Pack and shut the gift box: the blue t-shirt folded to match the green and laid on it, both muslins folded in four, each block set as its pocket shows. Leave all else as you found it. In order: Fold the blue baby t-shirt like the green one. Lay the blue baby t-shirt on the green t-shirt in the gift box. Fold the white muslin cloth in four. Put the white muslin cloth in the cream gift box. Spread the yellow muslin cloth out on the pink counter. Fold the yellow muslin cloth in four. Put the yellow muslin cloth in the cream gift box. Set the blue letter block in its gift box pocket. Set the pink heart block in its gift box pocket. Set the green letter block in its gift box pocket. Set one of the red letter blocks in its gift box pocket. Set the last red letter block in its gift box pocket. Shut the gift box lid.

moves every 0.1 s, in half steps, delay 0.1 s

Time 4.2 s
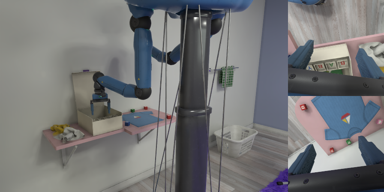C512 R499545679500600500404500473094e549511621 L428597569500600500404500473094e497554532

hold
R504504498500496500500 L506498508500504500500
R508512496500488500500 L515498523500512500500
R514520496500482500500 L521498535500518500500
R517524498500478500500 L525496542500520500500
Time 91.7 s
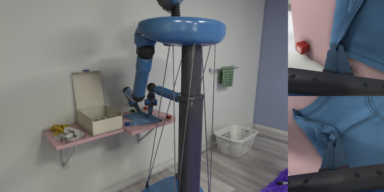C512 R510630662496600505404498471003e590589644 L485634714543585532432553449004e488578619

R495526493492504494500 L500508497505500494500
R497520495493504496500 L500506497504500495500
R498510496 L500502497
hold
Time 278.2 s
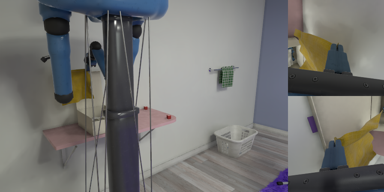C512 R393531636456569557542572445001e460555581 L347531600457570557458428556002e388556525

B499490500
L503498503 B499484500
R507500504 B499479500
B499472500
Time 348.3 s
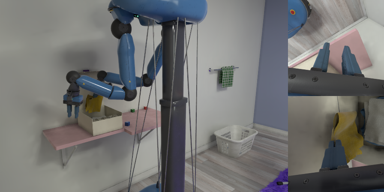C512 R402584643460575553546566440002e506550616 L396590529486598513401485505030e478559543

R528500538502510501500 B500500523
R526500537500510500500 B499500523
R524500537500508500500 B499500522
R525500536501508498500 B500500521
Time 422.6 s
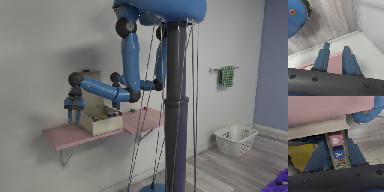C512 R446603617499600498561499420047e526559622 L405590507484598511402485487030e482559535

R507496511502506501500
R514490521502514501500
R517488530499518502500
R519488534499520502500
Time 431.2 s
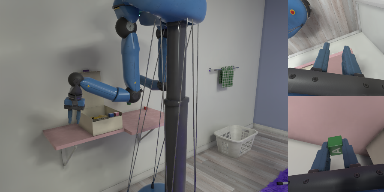C512 R464606680475597508469500405029e538559620 L405590507484598510402485487030e482559535

R475476410497468500500
R474478409497468500500
R471480412499468502500
R470486413500468500500
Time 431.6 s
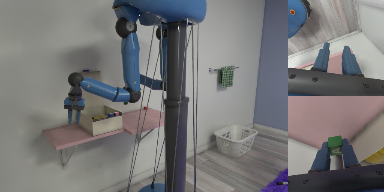C512 R458601660474597502493500400029e542559619 L405590507484598510402485487030e482559535

R469490415500468500500
R468492417497468500500
R466494418497468500500
R463494418499468502500
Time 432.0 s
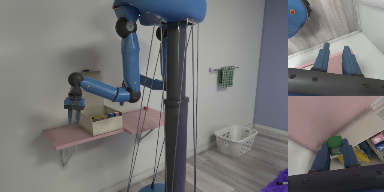C512 R451599642475597495517500401029e541559621 L405590507484598510402485487030e482559535

R462496420499468502500
R461496421500468500500
R460496426500470500500
R461498434497476500500
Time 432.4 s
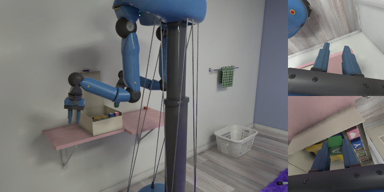C512 R443598625477597490540500408029e534559622 L405590507484598510402485487030e482559535

R460500441497482500500
R459500446500486500500
R458500447500488500500
R458502447499488502500
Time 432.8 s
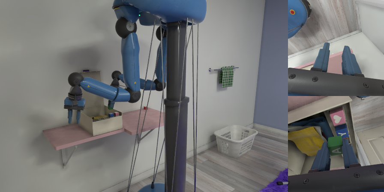C512 R434598612479597487552500415029e524558622 L405590507484598510402485487030e482559535

R460504451499488502500
R461504456499490502500
R466506462500492500500
R473508470
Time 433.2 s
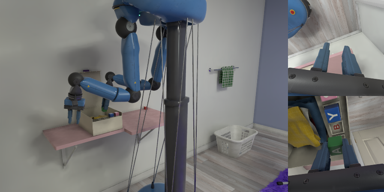C512 R425599602480597484559499419029e514557620 L405590507484598510402485487030e482559535

R482508478500496500500
R489510486
R495514491
R497518495
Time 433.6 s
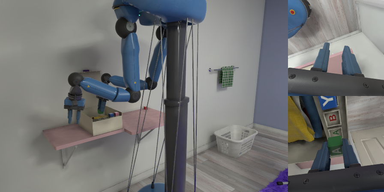C512 R420602598480597484561499421029e511556619 L405590507484598510402485487030e482559535

R498522496
R498524496
R500522497
R500518497
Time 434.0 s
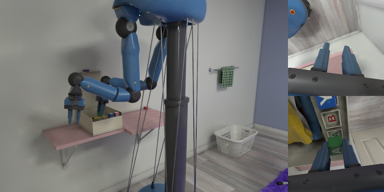C512 R420607597480597484561499421029e511556618 L405590507484598510402485487030e482559535

R501512498
R501506498
hold
hold
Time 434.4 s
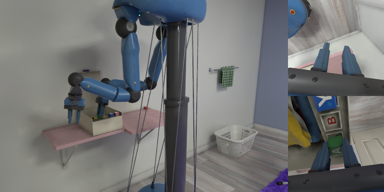C512 R420609597480597484561499421029e511556618 L405590507484598511402485487030e482559535

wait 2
R503500500
hold
R503502500
hold
R501504498
R501504498
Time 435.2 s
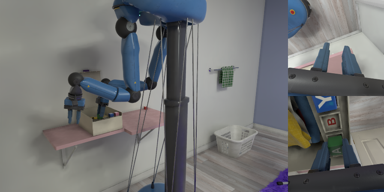C512 R420610597480597484561499421029e511556618 L405590507484598511402485487030e482559535

R501504498
R503504500
R503504500
hold
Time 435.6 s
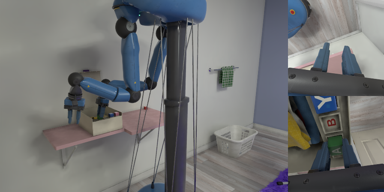C512 R420611597480597484561499421029e511556618 L405590507484598511402485487030e482559535

R501500498
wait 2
R501500498
R501502498
hold
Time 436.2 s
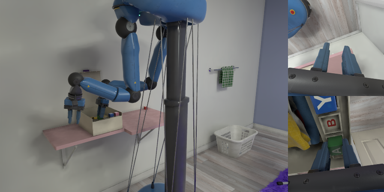C512 R420612597480597484561499421029e511556618 L405590507484598511402485487030e482559535

R503504500
hold
R503502500
hold
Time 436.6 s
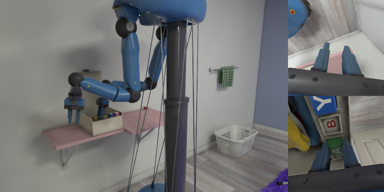C512 R420613597480597484561499421029e511556618 L405590507484598511402485487030e482559535

R501500498
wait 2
R501500498499500502510
R501500498499500502505
hold
R502498501
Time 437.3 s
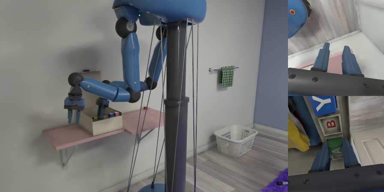C512 R420613597480596483561499421034e511556618 L405590507484598511402485487030e482559535

hold
R501498498500500500505
hold
R501500498
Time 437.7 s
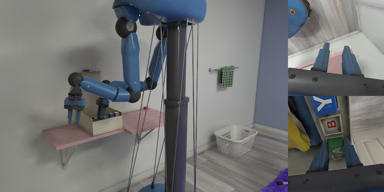C512 R420612597480596483561499421034e511556618 L405590507484598511402485487030e482559535

hold
hold
R503498500502500501505
hold
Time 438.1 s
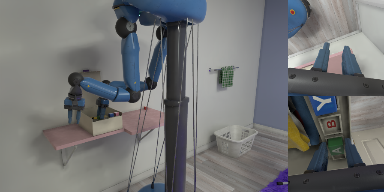C512 R420613597480596483561499421044e511556618 L405590507484598511402485487030e482559535

hold
R501500498
R501498498
R503490500
R506480502
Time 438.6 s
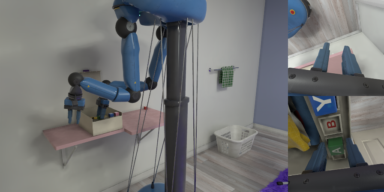C512 R420612597479596484561500421044e512556618 L405590507484598511402485487030e482559535

R509468505
R511460506500500500503
R511462506
R509470505
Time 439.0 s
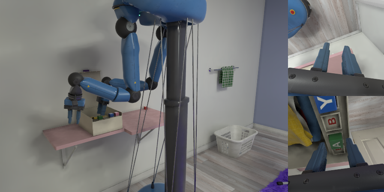C512 R421605598479596484561500421044e513556619 L405590507484598511402485487030e482559535

R504482501
hold
hold
R503500500
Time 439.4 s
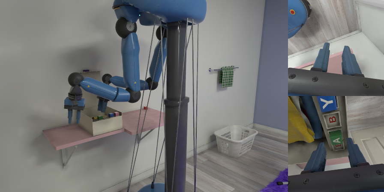C512 R422602598479596484561500421047e513556619 L405590507484598511402485487030e482559535

hold
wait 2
R513496513500506500500
R526492529501514498500
R535490539501518498500
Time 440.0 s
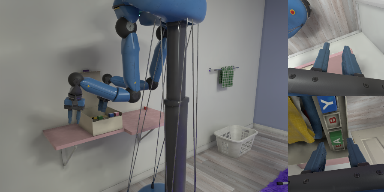C512 R424601601479597485558500419047e516557620 L405590507484598511402485487030e482559535

R541490544500520500500
R545490550500522500500
R547490554501522498500
R547490556501524498500
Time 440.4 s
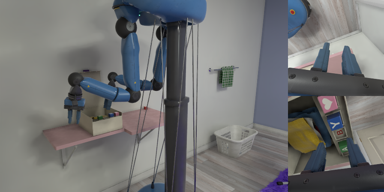C512 R432599611477597488545500411047e526559622 L405590507484598511402485487030e482559535

R548492558503524500500
R547496559503524500500
R547500562501524498500
R548502568500526500500
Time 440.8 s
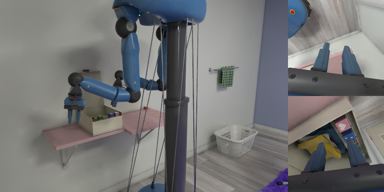C512 R443598624476597493528500404047e536559622 L405590507484598511402485487030e482559535

R547502572500526500500
R546504579501528498500
R547506582501528498500
R547506585502530501500
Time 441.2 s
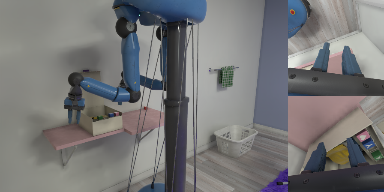C512 R453599641476597498507500400047e543559620 L405590507484598511402485487030e482559535

R547508588502530501500
R546508586503528500500
R546508586501528498500
R547510585501528498500
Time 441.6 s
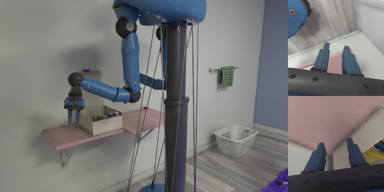C512 R463600660475597503486500401047e545558616 L405590507484598511402485487030e482559535

R547510585501528498500
R547512588503530500500
R549512589502530501500
R549514589500530500500
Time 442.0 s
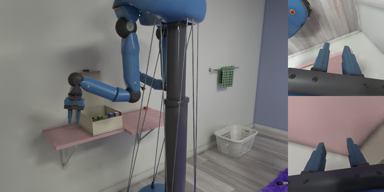C512 R473603679477597509464500407047e541559616 L405590507484598511402485487030e482559535

R549516589501528498500
R546516589501528498500
R544518585503528500500
R542518581503528500500
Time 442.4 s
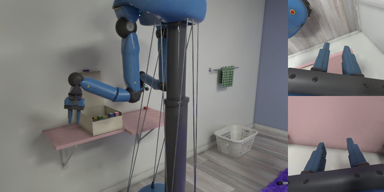C512 R484606698479597513445499417047e536559622 L405590507484598511402485487030e482559535

R540518577501528498500
R537520574501526498500
R535522570501526498500
R535522568501526498500
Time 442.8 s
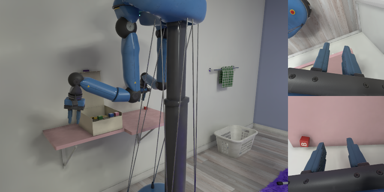C512 R492611715483597517429500429047e532559631 L405590507484598511402485487030e482559535

R534524566502526501500
R530526561502524501500
R527524556501522498500
R523522547501520498500
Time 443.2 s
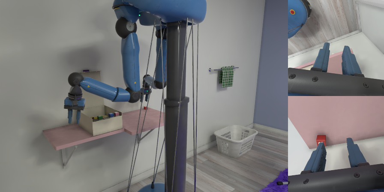C512 R499617729486597520417500444047e530557641 L405590507484598511402485487030e482559535

R518520538500518500500
R513518526500514500500
R509516518500510500500
R506514515502508501500
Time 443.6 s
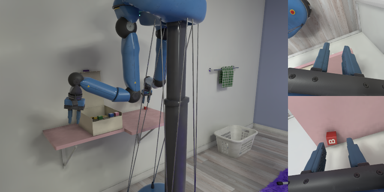C512 R502622737489597521411500455047e529555647 L405590507484598511402485487030e482559535

R505514512503506500500
R505512509501504498500
R504508508500504500500
hold
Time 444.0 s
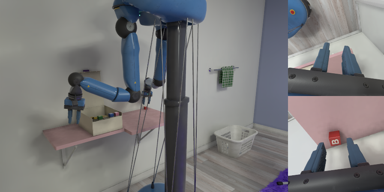C512 R503625740490597523409500459047e529555650 L405590507484598511402485487030e482559535

hold
hold
R502508501
R500514503
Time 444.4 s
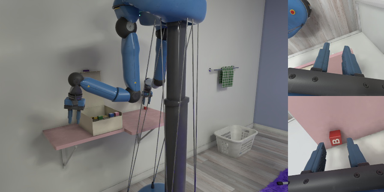C512 R503626740490597523409500459047e529554650 L405590507484598511402485487030e482559535

R501518506
R501520506
R499520507
R501520506
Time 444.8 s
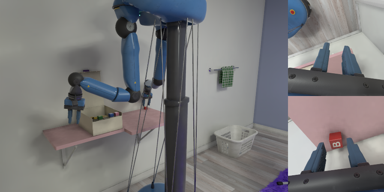C512 R503630742490597522409500459047e528554653 L405590507484598510402485487030e482559535

R500518503
R500516503500500500497
R499514504500500500497
R499514502
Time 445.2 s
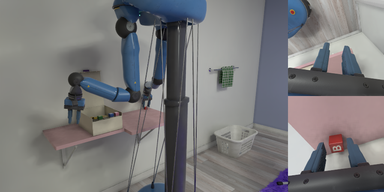C512 R503634743490597522409500459047e527552655 L405590507484598511402485487030e482559535

R500510500
R502506501
R502502501
hold
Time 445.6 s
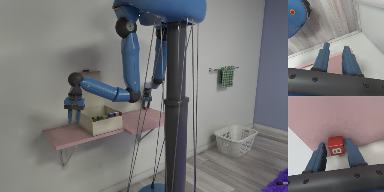C512 R502636743490597522409500459044e527552657 L405590507484598510402485487030e482559535

hold
R501498498500500500494
hold
hold
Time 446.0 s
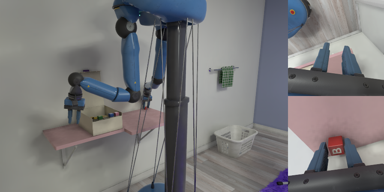C512 R502636743490597522409500459038e527552656 L405590507484598510402485487030e482559535

hold
R501500498500500500493
hold
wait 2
R502498501500500500494
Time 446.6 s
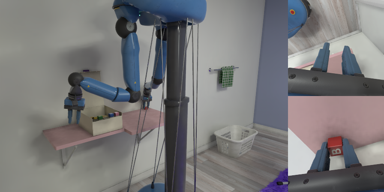C512 R502636743490597522409500459031e527552657 L405590507484598510402485487030e482559535

hold
R501498498
hold
R501500498500500500490
hold
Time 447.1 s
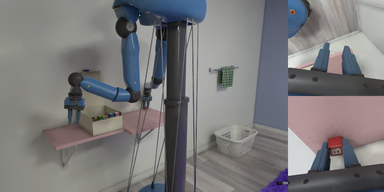C512 R502636743490597522409500459029e527552657 L405590507484598510402485487030e482559535

hold
R501498498
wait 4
R503490497
R504478495
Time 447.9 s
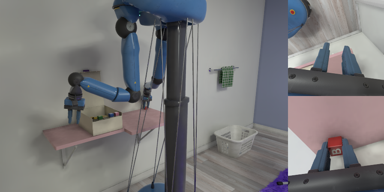C512 R502635743490597522409500459029e527552656 L405590507484598510402485487030e482559535

R505472494
R505468491
R505466491
R505466488
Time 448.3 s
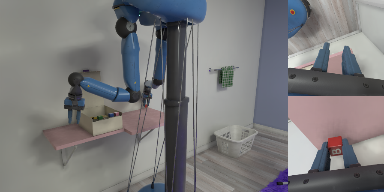C512 R503628742490597522409500459029e528554652 L405590507484598510402485487030e482559535

R501468480500496500500
R496468471500492500500
R487468459499486502500
R481466448499478502500
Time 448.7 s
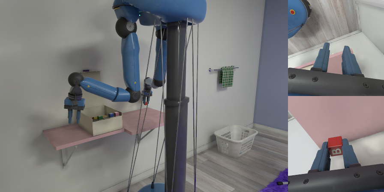C512 R502621735489597522411500454029e529556646 L405590507484598510402485487030e482559535

R475466436500474500500
R472468430500472500500
R470470426500470500500
R468472425500470500500
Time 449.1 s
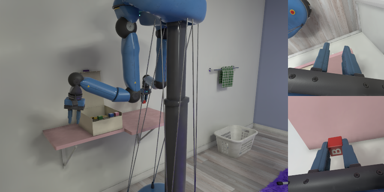C512 R495614721485597519423501436029e532558634 L405590507484598510402485487030e482559535

R466474425499470502500
R466474425499472502500
R464474421500472500500
R460476416498470499500
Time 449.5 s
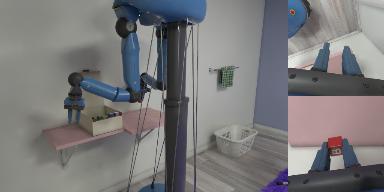C512 R487608704481597516439501421029e535559624 L405590507484598510402485487030e482559535

R456478412497470500500
R453478410499470502500
R449480407499470502500
R449482407499468502500
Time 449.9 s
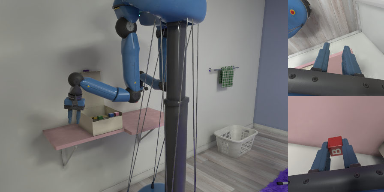C512 R477603684479597511458501409029e540559617 L405590507484598510402485487030e482559535

R449484407499468502500
R451486408499470502500
R451488411499470502500
R451490411497468500500
